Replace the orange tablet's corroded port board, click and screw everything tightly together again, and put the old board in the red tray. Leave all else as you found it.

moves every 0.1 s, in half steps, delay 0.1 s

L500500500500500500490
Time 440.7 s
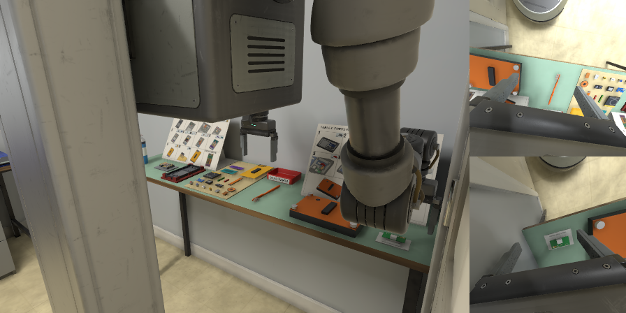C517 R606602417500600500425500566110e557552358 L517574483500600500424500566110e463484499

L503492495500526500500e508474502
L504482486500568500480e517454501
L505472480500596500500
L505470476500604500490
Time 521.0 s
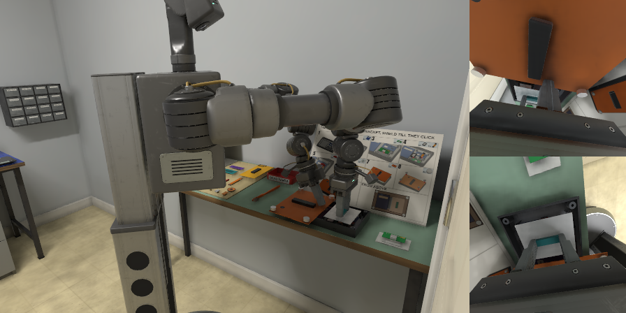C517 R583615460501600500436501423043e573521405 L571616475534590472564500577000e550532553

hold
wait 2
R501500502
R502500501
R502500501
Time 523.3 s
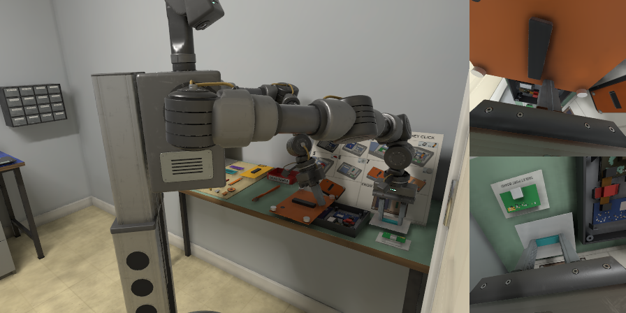C517 R618622452500600500420500560043e568535421 L571616475534590472563500577000e550532553

R501510502500500500513
hold
hold
hold
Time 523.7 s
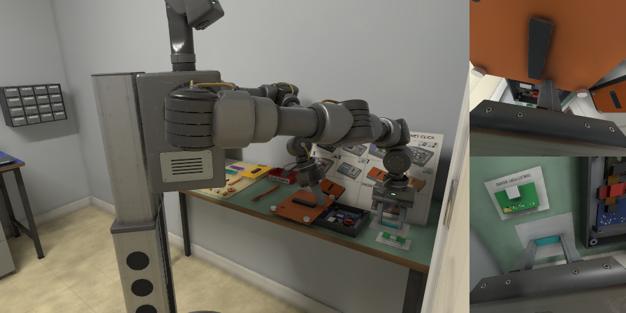C517 R618624452500600500420500560056e567536422 L571616475534590472563500577000e550532553

hold
hold
R500496500
R502490499
R502482499
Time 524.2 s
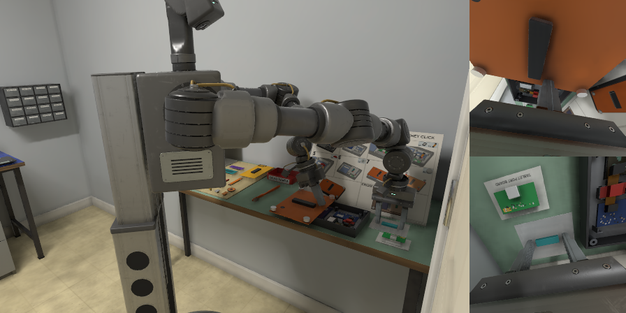C517 R617623452500600500420500560056e568535421 L571616475534590472563500577000e549532553

R500476500
R500468500
R498462501500492500496
R486466502500456500500
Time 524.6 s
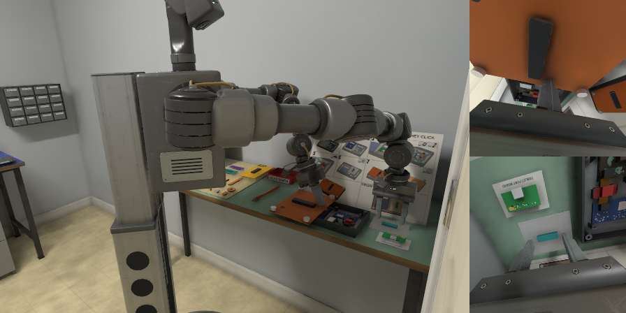C517 R617618452501600500420500560056e569530418 L571616475534590472563500577000e549532553

R473474501498418501492
R466484504499400502500
R464492506501396502496e507458473
R464496504501396502500
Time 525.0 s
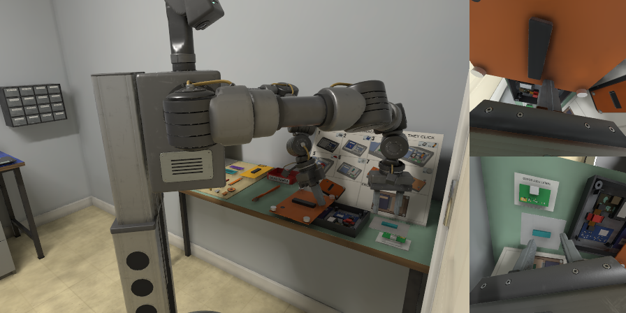C517 R612612453500600500400500504044e572521411 L571616475534590472563500577000e550532553

R464498504500396500497
R466500504500396500500
R466502504500396500496
R466500506500394500500
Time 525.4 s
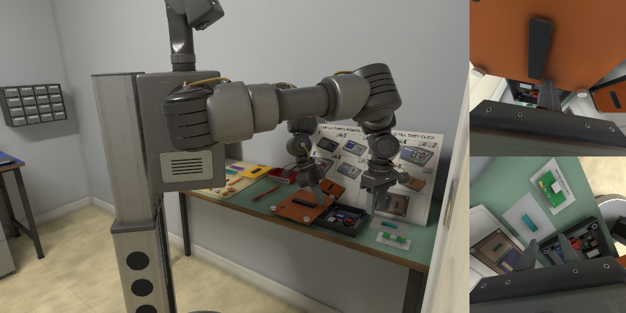C517 R604612454501600500425500433037e572514408 L571616475534590472563500577000e550532553

R464500504499396502496
R464500504499396502500e497480503
R466500504500396500496e499486496
R466500506502394499500e500486492
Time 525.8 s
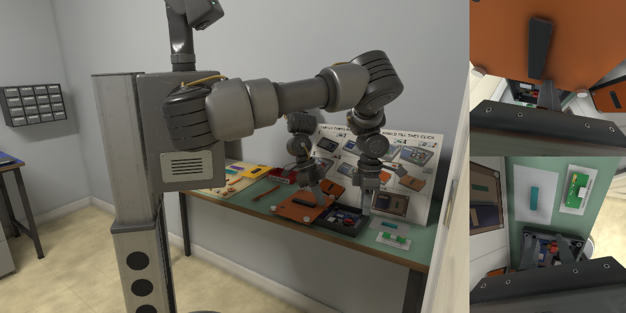C517 R596612455500600500493500400029e572509408 L571616475534590472563500577000e550532553

R464500506500394500496e498488501
R466500506500396500500e499494502
R468500505501404502500e499494498
R482502501501442502500
